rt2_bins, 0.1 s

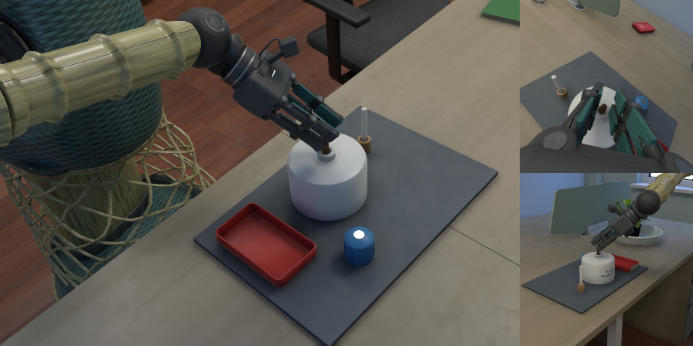R 657 -1 157, 69 26 -67, 35 -94 0, 22. Camera 1057 -590 774, -49 52 -70, 80 58 -12

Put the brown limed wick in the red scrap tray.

0 129 129 126 128 128 128 205
